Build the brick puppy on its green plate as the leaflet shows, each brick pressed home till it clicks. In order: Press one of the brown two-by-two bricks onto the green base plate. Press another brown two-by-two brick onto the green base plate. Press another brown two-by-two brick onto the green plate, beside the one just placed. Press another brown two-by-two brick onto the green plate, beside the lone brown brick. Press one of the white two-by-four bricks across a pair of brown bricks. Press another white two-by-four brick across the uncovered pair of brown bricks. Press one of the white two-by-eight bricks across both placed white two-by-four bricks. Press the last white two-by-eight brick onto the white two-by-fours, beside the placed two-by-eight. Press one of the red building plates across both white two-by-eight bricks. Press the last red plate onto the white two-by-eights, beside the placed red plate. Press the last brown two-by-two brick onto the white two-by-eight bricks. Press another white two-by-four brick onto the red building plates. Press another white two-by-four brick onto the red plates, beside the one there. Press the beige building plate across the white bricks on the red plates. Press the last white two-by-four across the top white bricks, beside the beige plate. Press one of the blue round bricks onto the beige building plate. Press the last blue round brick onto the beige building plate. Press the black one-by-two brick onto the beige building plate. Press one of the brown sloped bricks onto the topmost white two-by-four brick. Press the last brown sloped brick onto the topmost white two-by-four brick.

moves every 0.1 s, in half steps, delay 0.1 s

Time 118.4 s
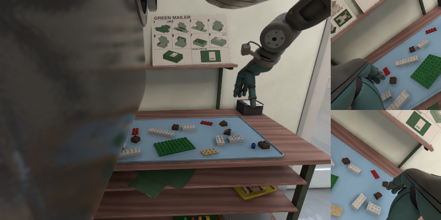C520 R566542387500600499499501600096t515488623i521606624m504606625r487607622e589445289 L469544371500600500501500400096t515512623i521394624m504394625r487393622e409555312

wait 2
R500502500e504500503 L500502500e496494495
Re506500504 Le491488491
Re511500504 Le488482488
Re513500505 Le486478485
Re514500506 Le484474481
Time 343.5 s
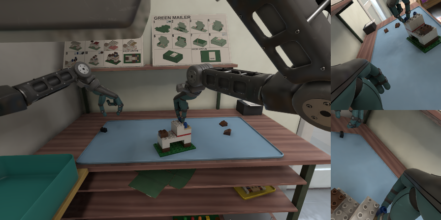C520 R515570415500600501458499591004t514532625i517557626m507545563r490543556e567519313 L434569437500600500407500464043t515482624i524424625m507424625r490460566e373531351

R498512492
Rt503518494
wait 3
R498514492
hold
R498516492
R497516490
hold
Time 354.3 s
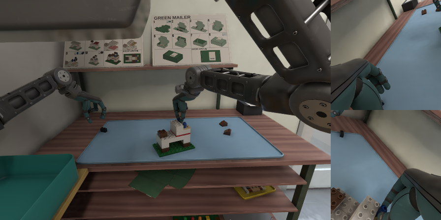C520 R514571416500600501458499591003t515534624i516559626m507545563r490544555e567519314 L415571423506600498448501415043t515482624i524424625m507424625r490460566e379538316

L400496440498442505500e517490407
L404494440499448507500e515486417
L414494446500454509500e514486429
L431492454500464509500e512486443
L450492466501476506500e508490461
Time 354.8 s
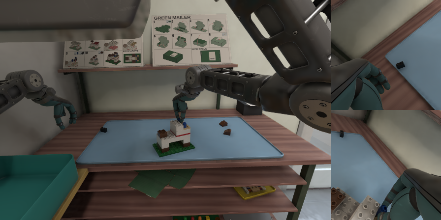C520 R514571416500600501458499591003t515534624i516559626m507545563r490544555e567519314 L391570410502600500492500400043t515482624i524424625m507424625r490460566e383535296

L470494479500486504500e505494478
Le503498492
hold
L501502497500500500500
hold
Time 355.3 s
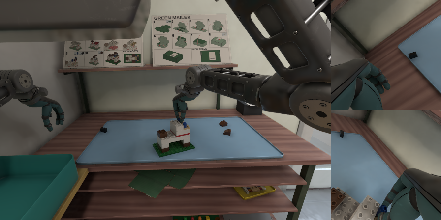C520 R514571416500600501458499591003t515534624i516559626m507545563r490544555e567519314 L386568406500600500501500400043t515482624i524424625m507424625r490460566e384534293

Rt502515495
R499506498t501507498i501491497
R500502500t500499500i500501500
R498500501t500498500i500502500
Rt500496500i499504500 L500500500
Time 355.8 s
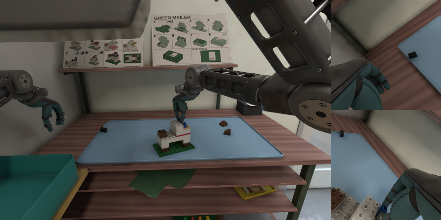C520 R514571416500600501458500591006t515532624i515561626m507545563r490544555e567519314 L386569406500600500501500400043t515482624i524424625m507424625r490460566e384534293

R499492503t500488500i499512499m500499503r500499503
R501480502t500481500i499519499r500499505
R499468503t500486500i500514500m499499507r500499505
R496462502500498500500t500493500m499500506r500499505
R475464508500494500500t500499500m500500506r500499505
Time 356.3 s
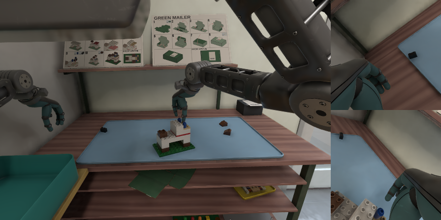C520 R513567416500600501458499591031t515515624i515578625m506544568r490542560e567519315 L386569406500600500501500400043t515482624i524424625m507424625r490460566e384534293

R448472516500488500500m500500504r500498504
R417484527500482500500m500500503r500499503
R399492534500478500500
R389500536498476501500m500500501
R386506535498476501500
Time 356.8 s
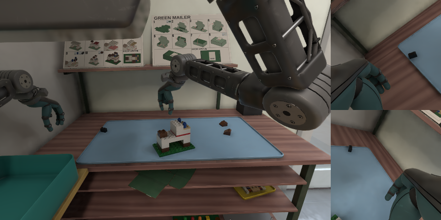C520 R493562423500600500445500583032t515515624i515579625m506544574r490540566e560525331 L386569406500600500501500400043t515482624i524424625m507424625r490460566e384534293

R386514535500474500500
R388520534500474500500
R390528535500476500500
R392534534500478500500
R394538534500478500500
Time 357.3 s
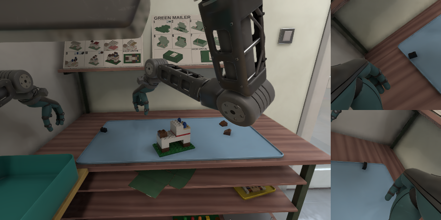C520 R465567432501600500428501570032t515515624i515579625m506544574r490541566e542531349 L386569406500600500501500400043t515482624i524424625m507424625r490460566e384534293

R394538534500476500500
R395538535501476502500
R392538534501476502500e422486564
R394538534501478502500e424476568
R394538534500478500500e416470565
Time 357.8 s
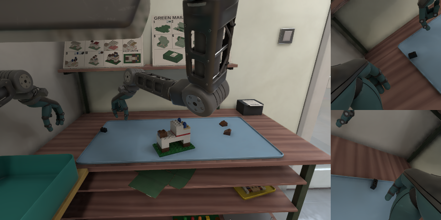C520 R438577441501600499415501553032t515515624i515579625m506544574r490541566e523528366 L386569406500600500501500400043t515482624i524424625m507424625r490460566e384534293

R404536531500480500500
R413532527500482500500
R433526522501486502500
R451522517501490502500e449466533
R469518510500492500500e472470529
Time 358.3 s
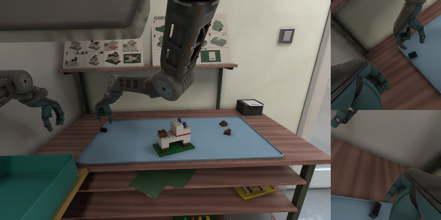C520 R418585447501600499408501540032t515515624i515579625m506544574r490541566e503520377 L386569406500600500501500400043t515482624i524424625m507424625r490460566e384534293

R484512508e486478522
R493508503e494490510
hold
hold
hold
R502508499501500502500
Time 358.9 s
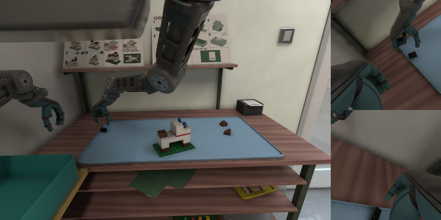C520 R416586448501600499408501538032t515515624i515579625m506544574r490541566e501517380 L386569406500600500501500400043t515482624i524424625m507424625r490460566e384535293

R503518501e504498503
R503532501501502502500e499494507
R504534503e495490509
R500528500e495490507
R500516500e496492506
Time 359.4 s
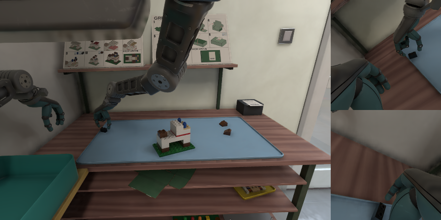C520 R417592448500600500408500539032t515515624i515579625m506544574r490541566e501516381 L386569406500600500501500400043t515482624i524424625m507424625r490460566e384535293

Re497496504
hold
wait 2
R498502501t500505500i500495500
R498506501500498500500e496494506
Ri500495500e498494505
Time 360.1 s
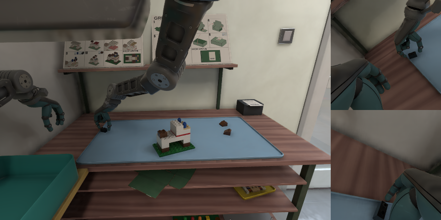C520 R417594448500600500408500539028t515517624i515576626m506544574r490541566e500515382 L386569406500600500501500400043t515482624i524424625m507424625r490460566e384535293

Rt500504500i500495500
Ri500494500
Rt500504500i500494500
Rt500504500i500494500
Rt500504500i500493499
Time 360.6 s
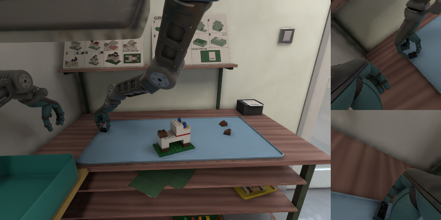C520 R416594448500600500407500538019t515523624i515570626m506544574r490541566e500514383 L386569406500600500501500400043t515482624i524424625m507424625r490460566e384535293

Rt500504500i500492499
Rt500499500
R502502499t500504499i501493498
Rt501510498i502488497m500500497r500500497
Rt501516496i502484495
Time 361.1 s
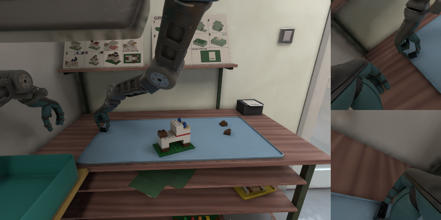C520 R416594448499600500408499538017t515524624i515567625m506544574r490541566e500514383 L386569406500600500501500400043t515482624i524424625m507424625r490460566e384535293

Ri502486496m500500497r500500497
Ri502485496m500500497r500500497
Rm500500497
Rm500500497r500500497
hold
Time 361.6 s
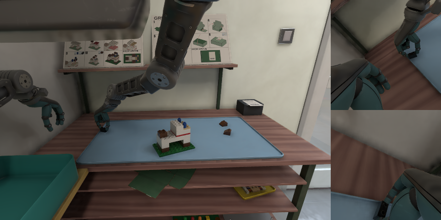C520 R416594448500600500408500538015t515526624i515567625m506544568r490541560e500514383 L386569406500600500501500400043t515482624i524424625m507424625r490460566e384535293

Rm500500497r500501497
hold
R502500499m500500497r500501498
R502486499e513494509
R502468499m500501498r500501499e530490516
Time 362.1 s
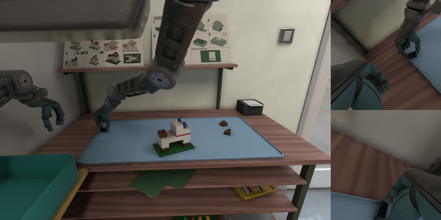C520 R416594448500600500408500538015t515526624i515567625m507544564r490542557e501514383 L386569406500600500501500400043t515482624i524424625m507424625r490460566e384535293

R513446498500504500500e555492518
R529436491500508500500
R559440480500512500500
R583450469500516500500e611520477
R600458467500522500500e616522464
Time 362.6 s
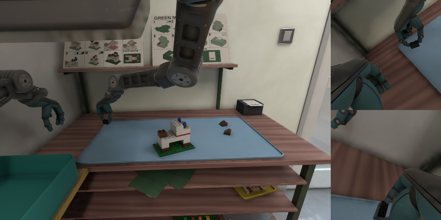C520 R427580445500600501411500545016t515526624i515567625m507545563r490543556e521515384 L386569406500600500501500400043t515482624i524424625m507424625r490460566e384535293

R601462466500522500500
R601464466498522501500
R600464467498522501500
R600464467499522498500
R601464465499522498500
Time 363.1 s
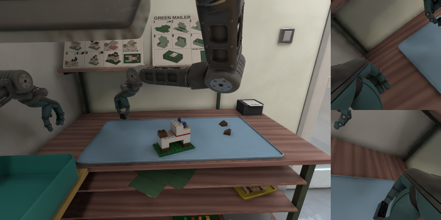C520 R452570436500600501422499562016t515526624i515567625m507545563r490543556e548517372 L386569406500600500501500400043t515482624i524424625m507424625r490460566e384535293

R601464465499522498500
R601466466500522500500
R602468468500522500500
R603472466498522501500
R603478466497524499500
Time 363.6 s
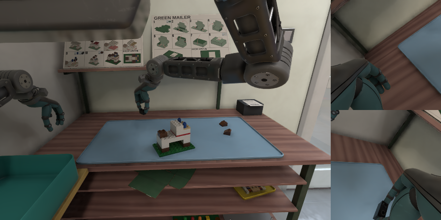C520 R478562427500600501435499576016t515526624i515567625m507545563r490543556e569509358 L386569406500600500501500400043t515482624i524424625m507424625r490460566e384535293

R605486465499524498500
R606492466500524500500
R608498466500522500500
R608500466500522500500
R603502466499522498500
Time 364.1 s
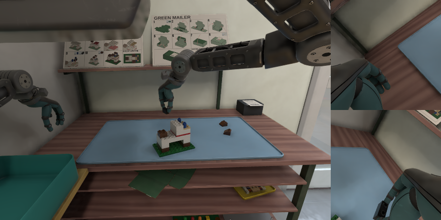C520 R505560418500600501452500588016t515526624i515567625m507545563r490543556e587491342 L386569406500600500501500400043t515482624i524424625m507424625r490460566e384535293

R592508469499520498500
R575514475500518500500
R550526485500512500500
R529532491
R512528497498502501500
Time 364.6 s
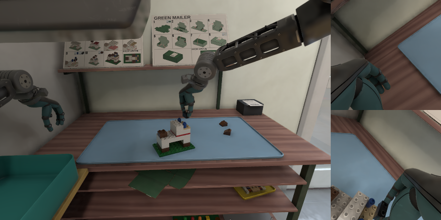C520 R521564412500600500464500593016t515526624i515567625m507545563r490543556e593477337 L386569406500600500501500400043t515482624i524424625m507424625r490460566e384535293

R504516500500502500500
hold
R500502500
hold
hold
R492506497
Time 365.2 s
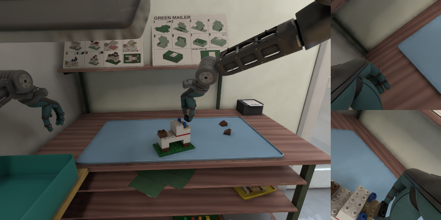C520 R522567412500600500465500594016t515526624i515567625m507545563r490543556e593478336 L386569406500600500501500400043t515482624i524424625m507424625r490460566e384535293

R487512495
R486514494498500501500
R493510495
R496508497
R500508500
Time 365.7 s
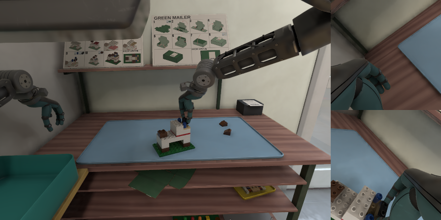C520 R519569411500600500465500594016t515526624i515567625m507545563r490543556e592482336 L386569406500600500501500400043t515482624i524424625m507424625r490460566e384535293

R498506501
hold
hold
R501502497500502500500
R502502499500500500500
R501502502500496500500
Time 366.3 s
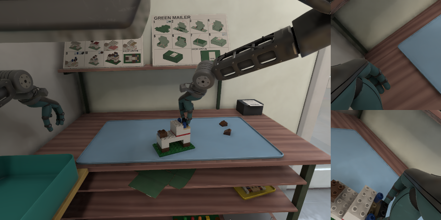C520 R519570411500600500465500594016t515525624i515567625m507545563r490543556e592482336 L386569406500600500501500400043t515482624i524424625m507424625r490460566e384535293

R501502502
R500502500500500500500
hold
hold
hold
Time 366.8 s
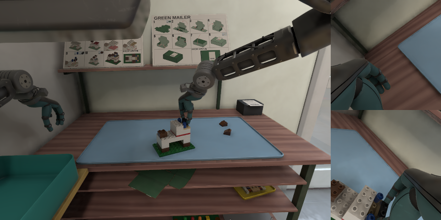C520 R519570411500600500464500593016t515525624i515566625m507545563r490543556e592482336 L386569406500600500501500400043t515482624i524424625m507424625r490460566e384535293

R501504497t502523493i504478493
R501506497t504533487i506469487
R500508496t504533487i506468486
R500510496
Ri506467486
R500510496
hold
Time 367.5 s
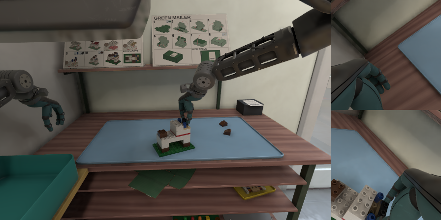C520 R519570411500600500464500593014t515527624i515567625m507545563r490543556e592482336 L386569406500600500501500400043t515482624i524424625m507424625r490460566e384535293

R499512494
hold
hold
hold
R501514493
R501516493
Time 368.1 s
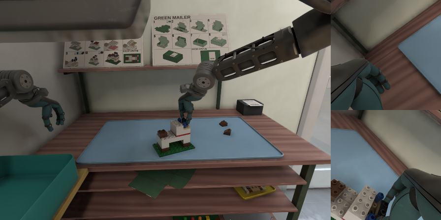C520 R519570411500600500464500593014t515527624i516567625m507545563r490543556e592482336 L386569406500600500501500400043t515482624i524424625m507424625r490460566e384535293

R500516491
R500518491
hold
hold
R500518491
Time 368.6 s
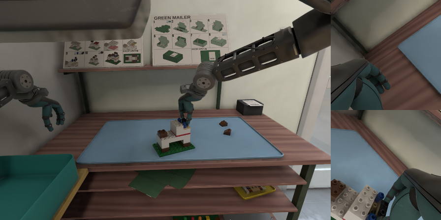C520 R519570411500600501464499593014t515527624i516567625m507545563r490543556e592482336 L386569406500600500501500400043t515482624i524424625m507424625r490460566e384535293

hold
hold
R502512495t501517496i502482495
R502506499t501500500i500499500
R501502502t500498500i500502500
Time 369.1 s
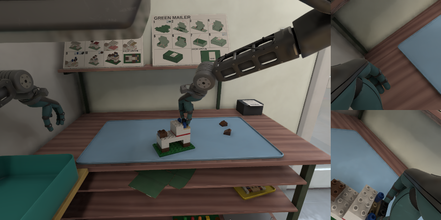C520 R519571411500600500464500593016t515526624i515567626m507545563r490543556e592483336 L386569406500600500501500400043t515482624i524424625m507424625r490460566e384535293

R499492503t501496500i501504500
R499478503t500492500i500509500m500499503r500499502
R499466503t500492500i500507500m500499506r500499505
R501470502497500499500t500495500m500500506r500499505
R500484500t500499500m500500506r500499506
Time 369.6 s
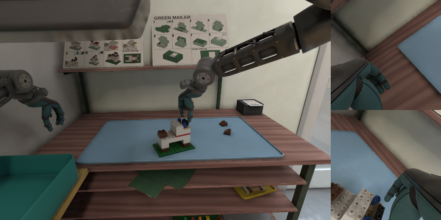C520 R519566411500600499464501593029t515517624i515576626m507544569r490541561e593479336 L386569406500600500501500400043t515482624i524424625m507424625r490460566e384535293

Rm500500505r500499505
hold
Rm500500502
hold
R500500500
Rt500498500i500502500
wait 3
R500496500
R500490500
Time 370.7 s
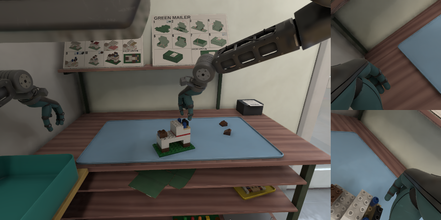C520 R519565411500600498464502593031t515515624i515578626m507544574r490540566e593478337 L386569406500600500501500400043t515482624i524424625m507424625r490460566e384535293

R500480500
R500468500
R500468500
R500478500
R500490500
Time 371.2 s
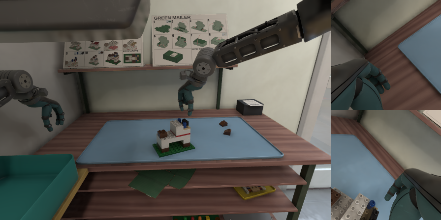C520 R519559411500600498464502593031t515515624i515578626m507544574r490540566e594474337 L386569406500600500501500400043t515482624i524424625m507424625r490460566e384535293

hold
R500498500
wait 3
Rt500499500i500502500
Rt500493501i499509501
Rt500484501i499518500
